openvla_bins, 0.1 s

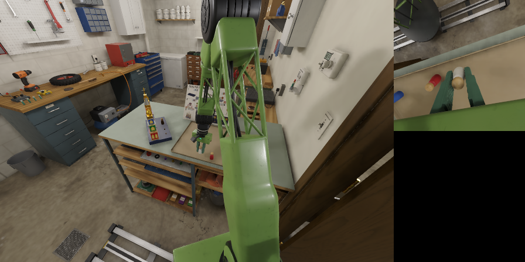R 22 132 881, -7 88 47, -91 -25 32, 23. Base. Head -14 38. Camera 691, 0 -79 -61

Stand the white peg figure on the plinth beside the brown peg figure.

128 128 128 128 128 128 0 128 128 128 128 128
